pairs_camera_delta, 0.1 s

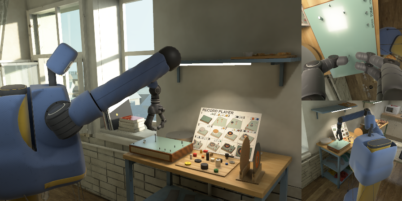R 36 192 1804, 3 99 16, -81 12 -57, 17, tips 0 -21 158, 15 19 160, -15 19 160. Base. Camera 623, -3 -99 -15

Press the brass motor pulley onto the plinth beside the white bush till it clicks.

position x=+60 y=+0 z=-11 rotation rx=+0.1 ry=+1.5 rz=+0.3 grip=+1 thumb thumb_x=+0 thumb_y=+1 thumb_z=+0 index index_x=+0 index_y=+0 index_z=+0 middle middle_x=+0 middle_y=+0 middle_z=+0 | base forward=+0 left=+0 turn_left=+0.0
